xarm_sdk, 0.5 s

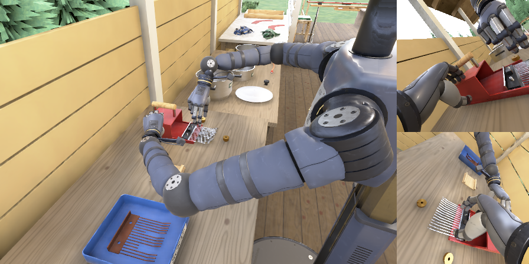R 517 -178 81, 0 0 -100, -1 100 0, 60, tips 15 11 124, 23 85 126, 6 87 125, -10 40 66, -21 39 60. L 656 -69 67, 35 -63 -69, -33 61 -72, 48, tips 15 -15 124, 21 -78 125, 4 -79 125, -13 -79 122, -28 -81 110. Base. Camera 157 630 628, 35 -74 -57, -91 -42 0
right.set_servo_cartesian([517.0, -178.2, 81.5, 180.0, 0.2, -179.3])
right.set_gripper_position(529)
right.move_thumb(15.0, 11.1, 124.4)
right.move_index(23.5, 85.2, 125.7)
right.move_middle(6.2, 86.6, 125.2)
right.move_ring(-9.7, 40.1, 65.7)
right.move_little(-21.5, 38.9, 59.7)
left.set_servo_cartesian([656.2, -68.6, 67.1, -133.8, 0.5, -151.4])
left.set_gripper_position(427)
left.move_thumb(15.1, -15.2, 124.4)
left.move_index(21.2, -78.3, 125.4)
left.move_middle(4.0, -78.6, 125.4)
left.move_ring(-12.8, -78.9, 121.7)
left.move_little(-27.8, -80.7, 109.7)
base.move(0.0, 0.0, 0.0)

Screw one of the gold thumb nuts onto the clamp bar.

right.set_servo_cartesian([475.9, -177.4, 74.8, 179.3, -0.1, -193.4])
right.set_gripper_position(329)
right.move_thumb(15.0, 20.1, 124.4)
right.move_index(23.5, 72.8, 125.7)
right.move_middle(6.2, 73.1, 125.2)
right.move_ring(-9.8, 40.1, 65.3)
right.move_little(-21.3, 38.9, 59.8)
left.set_servo_cartesian([657.2, -68.6, 50.6, -136.0, 0.0, -151.2])
left.set_gripper_position(294)
left.move_thumb(15.2, -14.9, 124.3)
left.move_index(21.3, -77.2, 125.3)
left.move_middle(4.5, -60.3, 122.1)
left.move_ring(-12.9, -79.0, 121.7)
left.move_little(-27.7, -80.9, 109.7)
base.move(-0.2, 0.0, 0.0)
